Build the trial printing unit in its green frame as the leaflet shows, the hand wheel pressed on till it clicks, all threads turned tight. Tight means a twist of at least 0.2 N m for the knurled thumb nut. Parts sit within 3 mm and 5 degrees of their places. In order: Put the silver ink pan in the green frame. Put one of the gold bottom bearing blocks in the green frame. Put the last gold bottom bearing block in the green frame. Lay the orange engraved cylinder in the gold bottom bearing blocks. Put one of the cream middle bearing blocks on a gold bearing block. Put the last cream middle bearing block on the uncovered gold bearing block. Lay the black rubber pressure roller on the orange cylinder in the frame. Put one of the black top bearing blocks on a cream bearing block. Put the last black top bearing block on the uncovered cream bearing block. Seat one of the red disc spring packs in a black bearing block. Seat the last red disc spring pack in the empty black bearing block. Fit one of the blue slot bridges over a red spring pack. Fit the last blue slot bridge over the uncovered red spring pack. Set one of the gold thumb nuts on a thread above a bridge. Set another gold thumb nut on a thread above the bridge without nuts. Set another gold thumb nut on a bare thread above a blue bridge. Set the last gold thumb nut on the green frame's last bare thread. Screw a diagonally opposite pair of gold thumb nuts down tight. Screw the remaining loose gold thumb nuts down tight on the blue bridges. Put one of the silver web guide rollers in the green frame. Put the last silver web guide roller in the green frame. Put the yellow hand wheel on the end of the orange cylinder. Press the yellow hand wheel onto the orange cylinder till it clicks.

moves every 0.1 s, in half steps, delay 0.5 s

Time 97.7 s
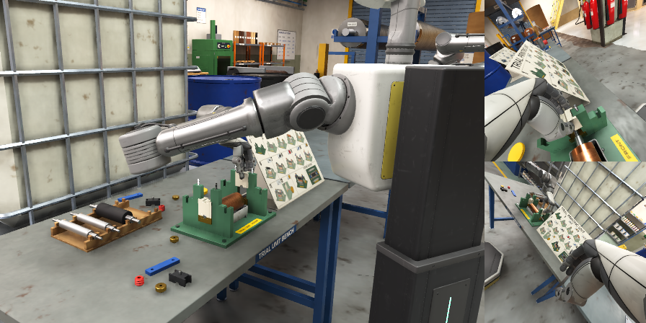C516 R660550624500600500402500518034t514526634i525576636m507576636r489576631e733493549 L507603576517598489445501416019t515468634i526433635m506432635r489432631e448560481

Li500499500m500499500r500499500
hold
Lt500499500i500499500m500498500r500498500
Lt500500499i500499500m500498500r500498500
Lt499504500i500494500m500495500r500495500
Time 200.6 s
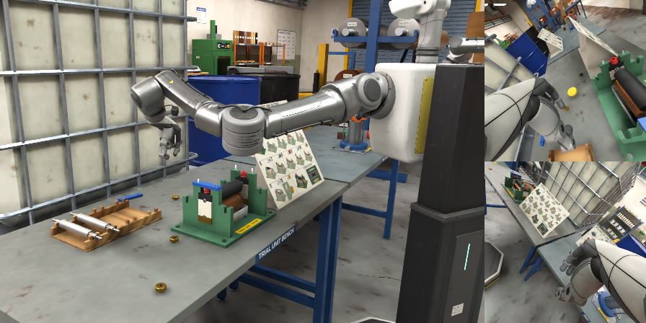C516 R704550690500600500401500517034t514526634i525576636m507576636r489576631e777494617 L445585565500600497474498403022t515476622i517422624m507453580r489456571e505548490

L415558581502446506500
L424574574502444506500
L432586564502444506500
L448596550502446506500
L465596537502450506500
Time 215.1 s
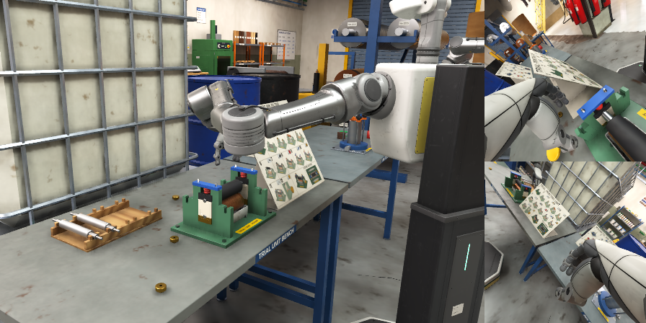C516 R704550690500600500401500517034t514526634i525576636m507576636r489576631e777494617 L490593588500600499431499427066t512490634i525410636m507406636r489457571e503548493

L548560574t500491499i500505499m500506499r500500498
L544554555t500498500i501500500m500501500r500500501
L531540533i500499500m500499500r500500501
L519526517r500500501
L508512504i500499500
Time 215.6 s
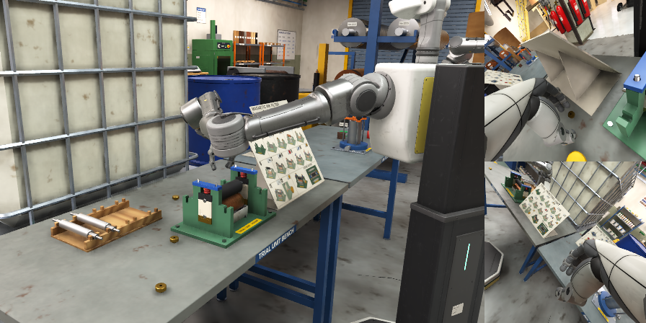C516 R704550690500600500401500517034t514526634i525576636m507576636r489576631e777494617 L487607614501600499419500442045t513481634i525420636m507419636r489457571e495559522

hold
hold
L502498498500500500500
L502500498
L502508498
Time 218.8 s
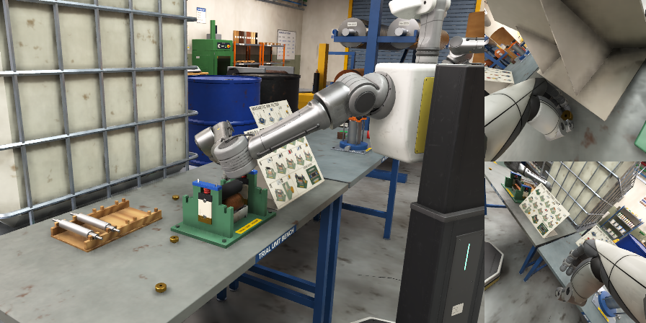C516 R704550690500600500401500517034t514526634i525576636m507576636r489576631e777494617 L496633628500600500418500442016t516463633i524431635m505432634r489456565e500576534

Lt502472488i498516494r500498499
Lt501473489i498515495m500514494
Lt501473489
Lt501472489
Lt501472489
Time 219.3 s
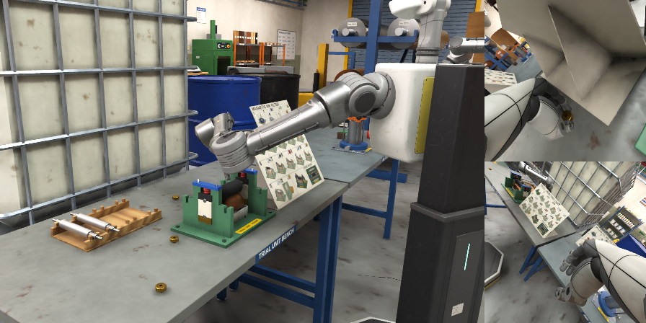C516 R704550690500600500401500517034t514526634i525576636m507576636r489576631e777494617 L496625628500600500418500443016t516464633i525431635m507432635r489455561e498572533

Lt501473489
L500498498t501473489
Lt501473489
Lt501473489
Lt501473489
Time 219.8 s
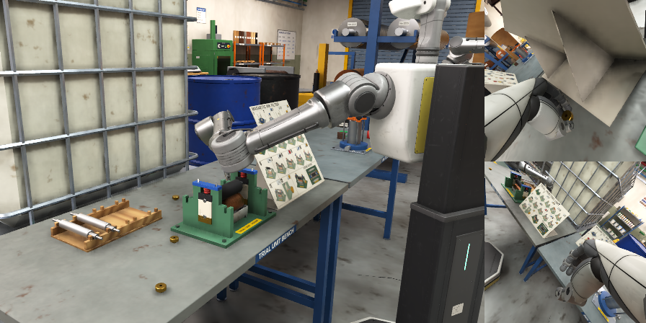C516 R704550690500600500401500517034t514526634i525576636m507576636r489576631e777494617 L496624628500600500418500442016t516464633i526431635m507432635r489453560e498572533

Lt501473489
L500496496t501473489
L494492494t501473489
L486484488t501473489
L471470473t501473489
L459456457500498500500t500473489
L448442440t500473489
L446434426500496498500t500473489
L457428417500494498500t500473489
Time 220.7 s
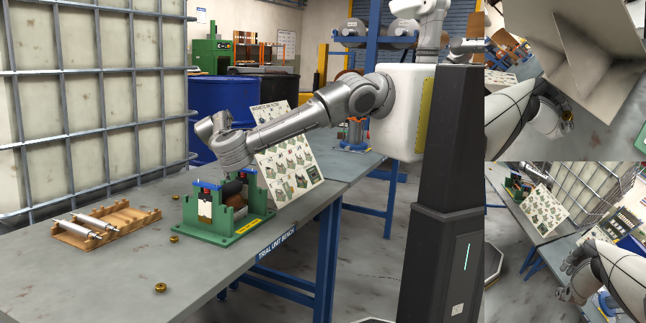C516 R704550690500600500401500517034t514526634i525576636m507576636r489576631e777494617 L495623627500600500418500442016t516464633i526431635m507432635r489453560e498571533

L473426409500492498500t500473489
L497424406500492498500t500473489
L517426407500492498500t500473489
L543432411500494498500t500473489
L559440418500494498500t500473489
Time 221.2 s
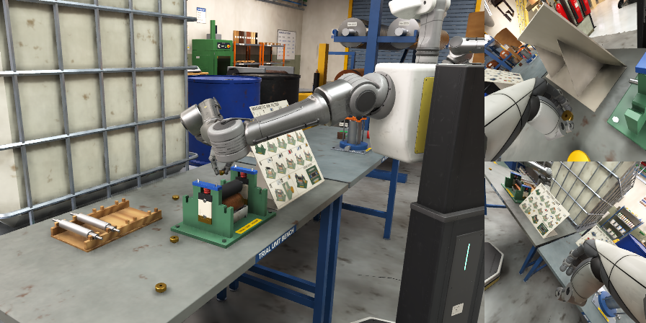C516 R704550690500600500401500517034t514526634i525576636m507576636r489576631e777494617 L484610614500600501420501440016t516464633i526431635m507432635r489453560e495562523

L566458430t500473489
L564478446498498496500t500473489
L549498464t500473489
L531510479t500473489
L514514490t500473489
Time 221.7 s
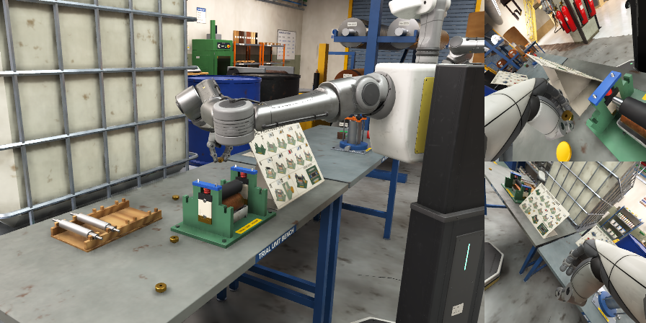C516 R704550690500600500401500517034t514526634i525576636m507576636r489576631e777494617 L486591591500600502424502435016t516464633i526431635m507432635r489453560e499545500

L508512496t500473489
L504506498t500473489
L502502498t500473489
Lt500473489
Lt500473489
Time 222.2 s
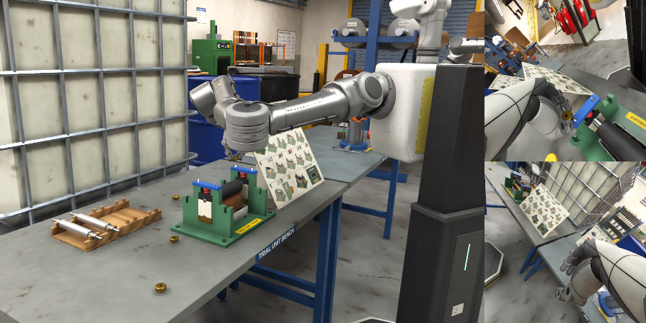C516 R704550690500600500401500517034t514526634i525576636m507576636r489576631e777494617 L498589580501600502425502434016t516464633i526431635m507432635r489453560e507545486

Lt500473489
L500500498t500473489
L500504498t499473489
L500508498t499473489
L500508500t499473489
L502508498t499473489
L502506498t499473489
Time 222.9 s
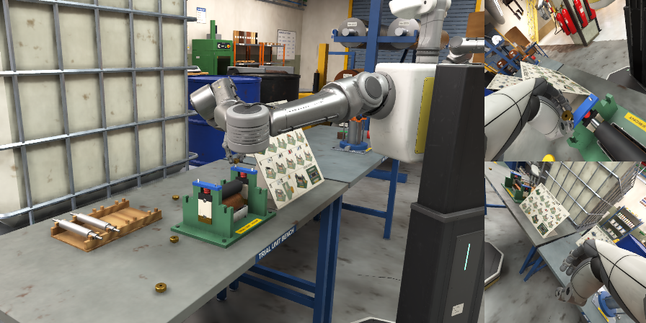C516 R704550690500600500401500517034t514526634i525576636m507576636r489576631e777494617 L499590580502600501425503434016t516464633i526431635m507432635r489453560e508546485

Lt499473489
Lt499473489
L500500498t499473489
Lt499474489
Lt499480492i498511496m500511495
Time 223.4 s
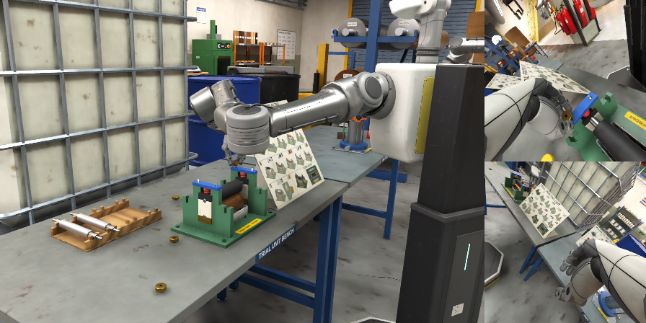C516 R704550690500600500401500517034t514526634i525576636m507576636r489576631e777494617 L498592580502600501425503434016t516464633i526431635m507432635r489453560e508547486

Lt499493498i499504499m500504499
Lt500501500i500499500m500499500
hold
Li500499500m500499500
Lt500501500
Lt500503500i500497500m500498500
Lt499508500i500493500m500493500r500501503
Li499493500m500492500r500503506
Li499497500m500496500r500503507
L502496498i500501500m500501500r500502507
L502488498500498500500i500502500m500502500r500501505
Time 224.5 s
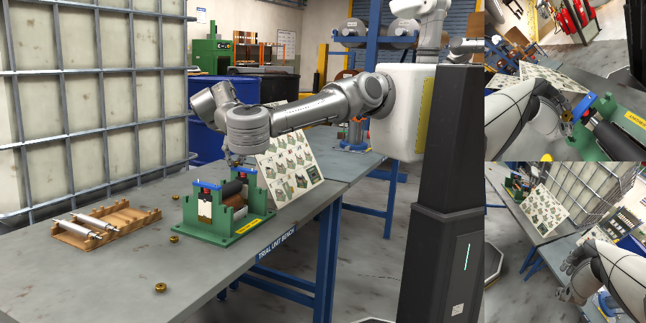C516 R704550690500600500401500517034t514526634i525576636m507576636r489576631e777494617 L498593580502600501425503434021t516466634i526429635m507429635r489453560e508547486

L498478500500496500500t500501501
L486472506500488500500r500500502
L470476513500478500500t500503500i500498500m500498500
L445496522500466500500t499504500i500496500m500496500
L423522534498458500500
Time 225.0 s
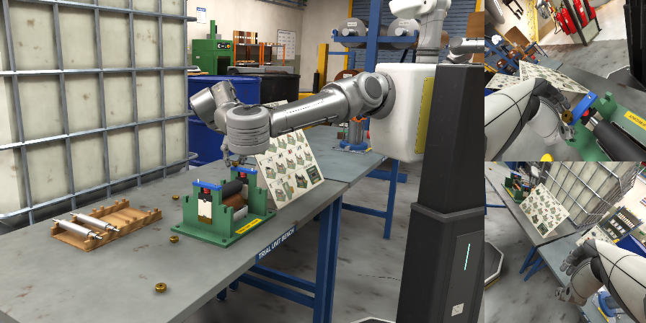C516 R704550690500600500401500517034t514526634i525576636m507576636r489576631e777494617 L498593580502600501425503434034t515474634i526423635m507424635r489457569e508547486

L403542541500458500500t500502500
L392556547500460502500
L390564546500462504500
L392566547500462504500
L394568547502462504500
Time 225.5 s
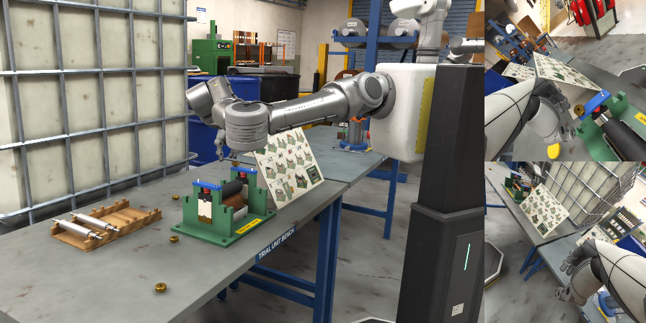C516 R704550690500600500401500517034t514526634i525576636m507576636r489576631e777494617 L490589584502600501439502421040t514477634i526421635m507422635r489457571e507545487

L398570545500460504500
L411568539500460504500
L429558532500460506500
L453542520500468506500
L476526511500478504500
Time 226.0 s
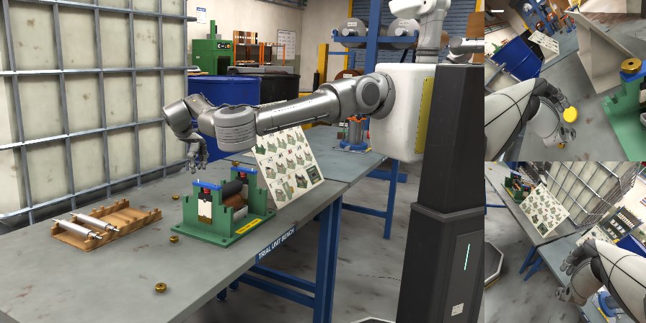C516 R704550690500600500401500517034t514526634i525576636m507576636r489576631e777494617 L463604596503600500469501405042t514478634i526420635m507420635r489457571e500549500

L492510506502488504500
hold
hold
L500500498
hold
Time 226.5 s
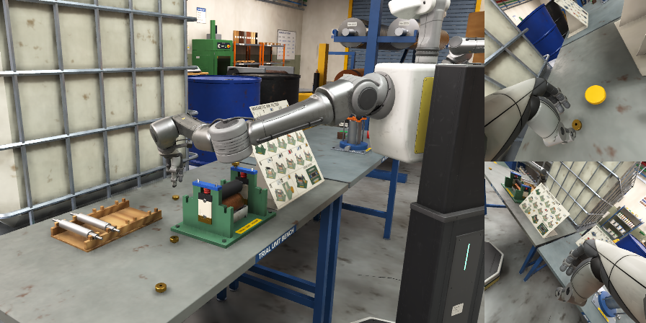C516 R704550690500600500401500517034t514526634i525576636m507576636r489576631e777494617 L444619605502600500500500400042t514478634i526420635m507420635r489457571e497560514

hold
L502506500
L502518500
L502536500498500500500
L500546500
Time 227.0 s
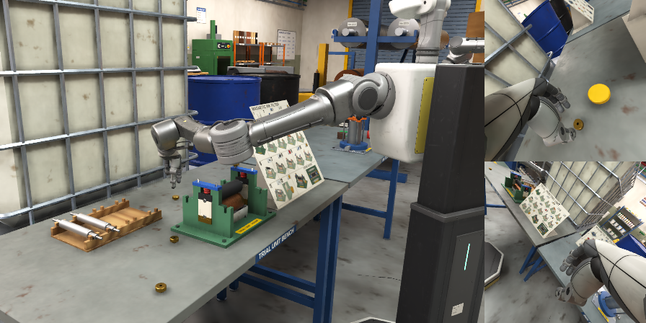C516 R704550690500600500401500517034t514526634i525576636m507576636r489576631e777494617 L443620605500600500503500400042t514478634i526420635m507420635r489457571e498561514

L502546500
L502540498t500498500i500502500m500502500
L502526498t500496500
L500514498t501489498i499505499m500505499r500500498
L502504498t500499500i500501500m500501500r500499500
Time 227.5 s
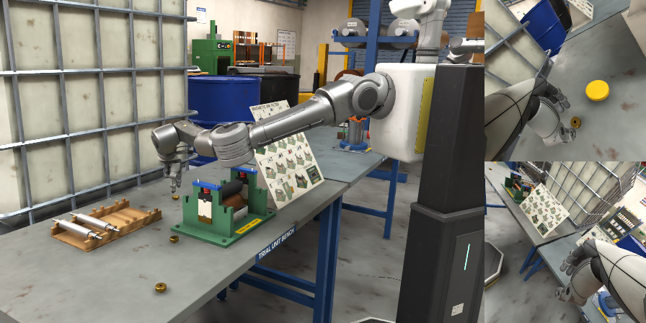C516 R704550690500600500401500517034t514526634i525576636m507576636r489576631e777494617 L443625606500600499503499400042t514478634i526420635m507420635r489457571e498563515

Lr500500501
Lr500500501
Lt500500501i500501500m500501500
Lt501495500i500505500m500505500
Lt501492500i500508500m500509500
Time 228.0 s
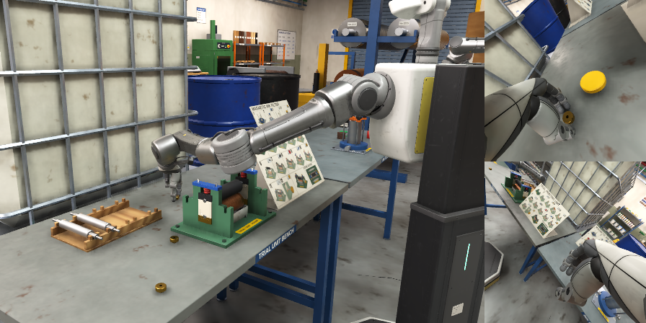C516 R704550690500600500401500517034t514526634i525576636m507576636r489576631e777494617 L443633606500600499503499400032t515472633i525424635m507424635r489457570e499568517

Lt501493500i500510500m500511500
Li500505500m500505500
Lt501497500i500505500m500504500
Lt501485495i499506498m500506497r500500499
Lt503470488i498514495m499514493r500500497
Lt504463483i497517493m499517491
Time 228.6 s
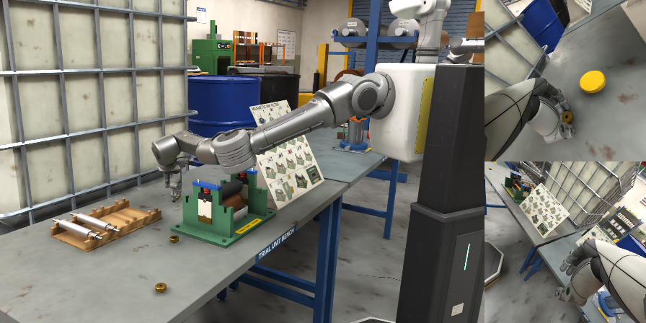C516 R704550690500600500401500517034t514526634i525576636m507576636r489576631e777494617 L443634606500600499503499400028t515471634i526427635m507427635r489456571e500568517

Lt503467485m499516492r500500497
L500496500t503467486i497519493m499517492r500500497
L500488500t503469486r500500497
L502478498t503470488i497518494m500516493r500500497
L502464498t502472489i497516494m500514494r500499497
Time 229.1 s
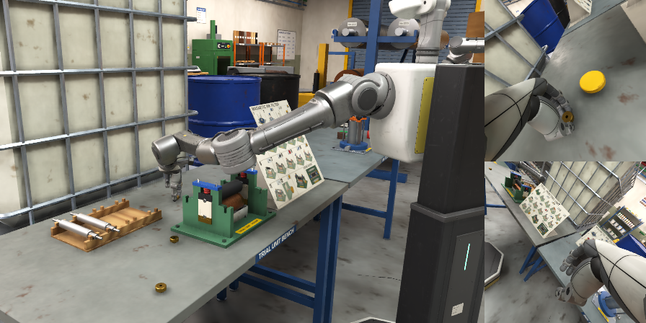C516 R704550690500600500401500517034t514526634i525576636m507576636r489576631e777494617 L443634606500600499503499400017t516466634i526432635m507433635r489456570e499568517

L502454498t502474490i497515495m500513494r500499497
L500458498t502476491i497513495m499513494r500499497
L502470498t501478492m500512495r500499497
L500482498t501479493i497512496m500511496
Lt501480493i498512496r500499499
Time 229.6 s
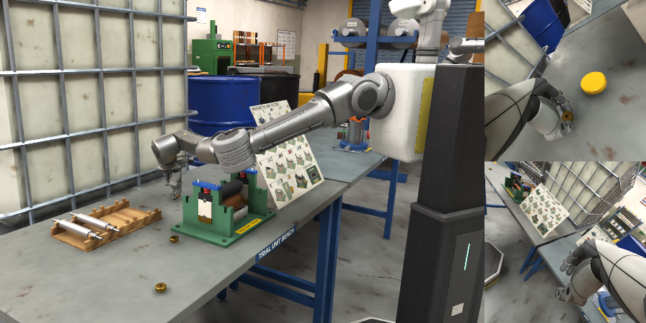C516 R704550690500600500401500517034t514526634i525576636m507576636r489576631e777494617 L443632606500600499503499400016t516465633i526433635m506434635r489456565e499567517

L502498500t501478492r500499499
Lt501478492m499511495
Lt501478492
Lt502477492i498513496m499512495
L502492494t502476491m500512494e498490496
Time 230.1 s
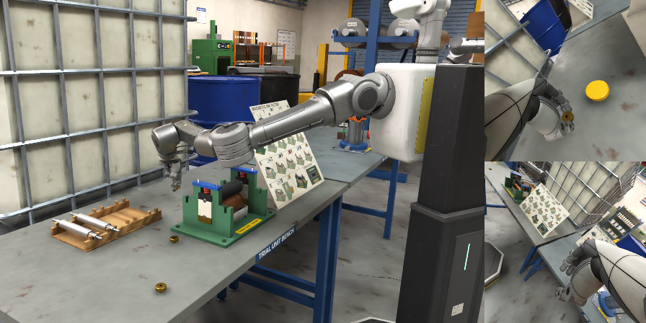C516 R704550690500600500401500517034t514526634i525576636m507576636r489576631e777494617 L443624606500600499504499400017t516466634i526433635m507434635r489455561e498563515

L506484486t502475491i497514495m500513494
L515470468500502500500t502476491
L524456447500506500500t501476491i497513495m499512494
L535442423502516500500t501476492m499512495
L543434405502530500500t501476492
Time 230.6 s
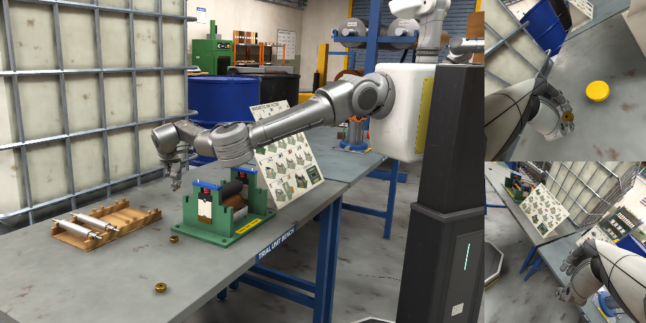C516 R704550690500600500401500517034t514526634i525576636m507576636r489576631e777494617 L443624606500600499503499400017t516466634i526433635m506434635r489454560e498563515

L547432395502544500500t502475491m500512495
L550432392500552498500t502474491
L552434390500556498500t502475491
L552436388500558498500t501475491
L550440386500558496500t501476491i498512496m499511495
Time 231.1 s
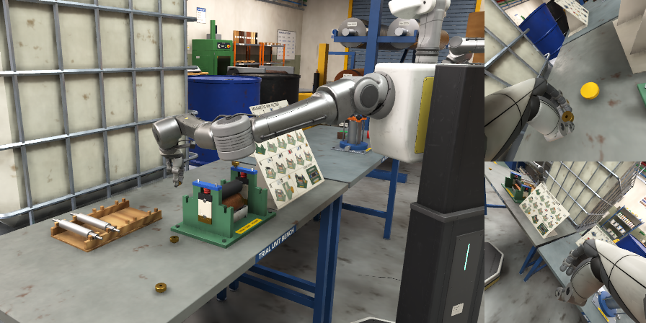C516 R704550690500600500401500517034t514526634i525576636m507576636r489576631e777494617 L448615596500600500499500400017t516466634i526433635m506434635r489454560e500555503

L550442388500556496500t501476491
L547448393500548496500t501476491e527482461
L545460401498536496500t501476491
L537476419496522496500t501476492
L528496443t501476492
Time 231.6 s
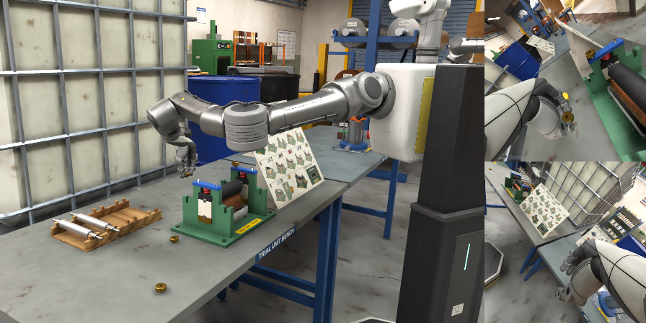C516 R704550690500600500401500517034t514526634i525576636m507576636r489576631e777494617 L459599568498600503456501410017t516467634i526433635m507434635r489454560e508545485

L517510467498504498500t501476492
L507514484t501476491
L502510494t501477491
Lt501477492
Lt501477492
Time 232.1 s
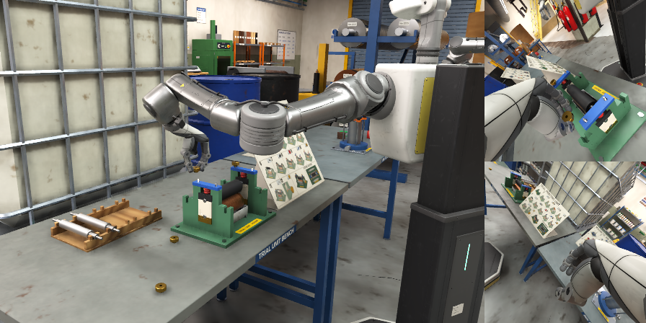C516 R704550690500600500401500517034t514526634i525576636m507576636r489576631e777494617 L470588543500600504427502431017t516466634i526433635m506434635r489454560e516544474

Lt501475491i498513496m500512495
Lt501475491
L500500500498500500500t501475491
L500502500496502500500t501476491
L500506500t501477492m499511495
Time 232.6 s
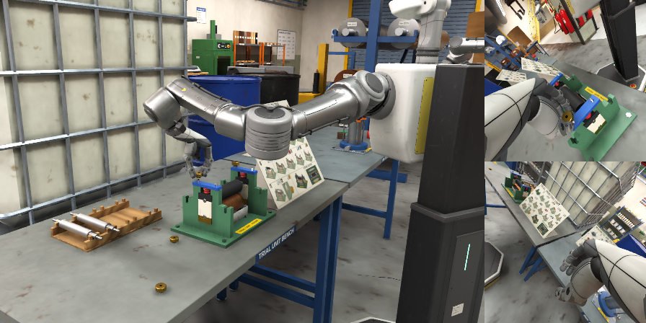C516 R704550690500600500401500517034t514526634i525576636m507576636r489576631e777494617 L472590539501600503426503433017t516466634i526433635m506434635r489454560e519546472

L500508498t501478492i497512496
L502508498t501478492
L502506498t501478492
L502504498500500500500t501478492
Lt501478492
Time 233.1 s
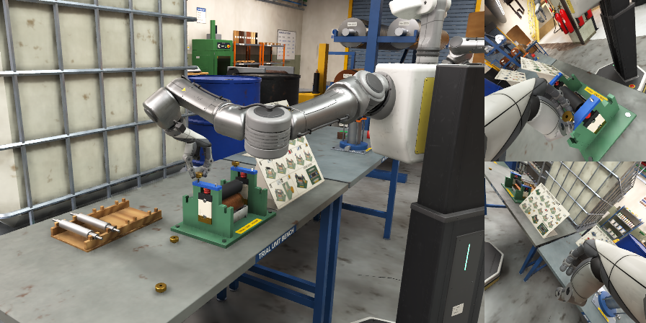C516 R704550690500600500401500517034t514526634i525576636m507576636r489576631e777494617 L472591539501600502426502433017t516466634i526433635m507434635r489454560e518545472

Lt501477492
Lt501477492
Lt500477492
Lt500488497i499506498m500506498
Lt500501500i500501500m500501500
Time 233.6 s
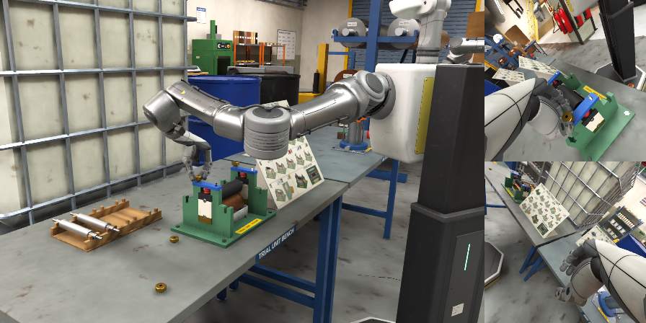C516 R704550690500600500401500517034t514526634i525576636m507576636r489576631e777494617 L472593539501600501426502433017t516466634i526433635m507434635r489454560e518546472

Li500499500m500499500
hold
Lt500500499i500499500m500499500
Lt500501500i500499500m500499500
Lt499505500i500495500m500495500r500500501
Lt499507500i499492499m500491499r500502505
Lt499505500i500494499r500503507
Li500497500m500496500r500502508
Lr500501506
Lm500501500r500500504
L502492498m500501500
L502482498r500500501
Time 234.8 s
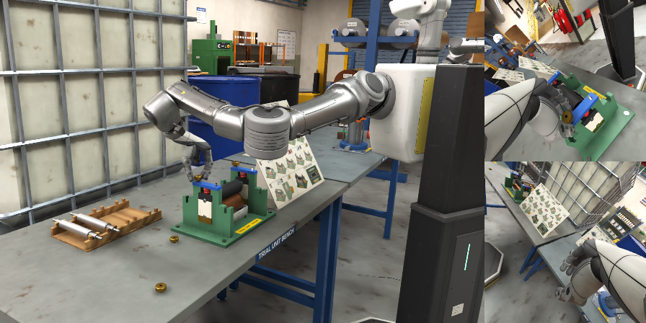C516 R704550690500600500401500517034t514526634i525576636m507576636r489576631e777494617 L472593539501600501426501433029t515472634i526427636m507428635r489454561e518546472

L500474490r500500501
L497468474
L494474446500498500500t499503500i500497500m500496500e517490483
L491490416500494500500e525494475
L488510392500486500500i500497500e537506467
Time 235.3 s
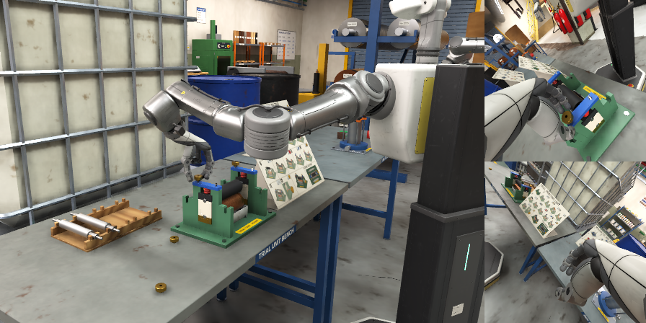C516 R704550690500600500401500517034t514526634i525576636m507576636r489576631e777494617 L472592539501600501426502433035t514475634i526424635m507424635r489457570e518546472

L486524377498476500500e545512463
L484532371498466500500e549516464
L484538369498458500500e549516466
L484544371498452500500e547516470
L484544373498452500500
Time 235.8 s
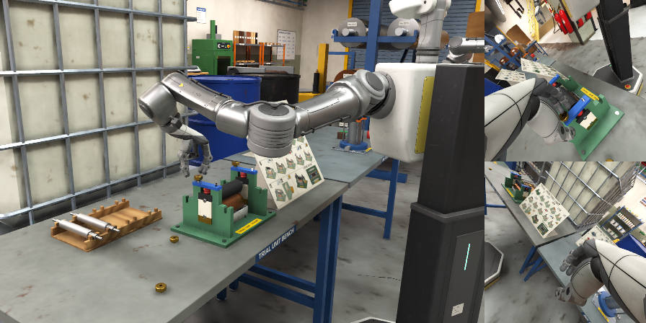C516 R704550690500600500401500517034t514526634i525576636m507576636r489576631e777493617 L470587529501600501427502432039t514477634i526422636m507421635r489457571e521544469

L484548373498450502500
L484554375496448502500
L486558383496446502500
L485560393496444502500
L489560410496446502500
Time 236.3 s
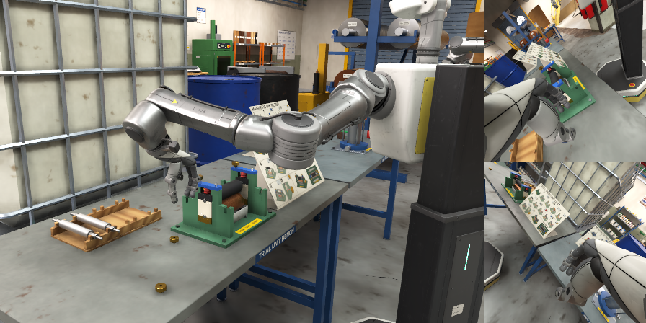C516 R704550690500600500401500517034t514526634i525576636m507576636r489576631e777494617 L465595497501600502451502413041t514478634i526420636m507420635r489457571e533548460

L492556432496448502500
L495544454498456502500e524520493
L497530476498468502500e520512493
L498516490498482502500
L500508498
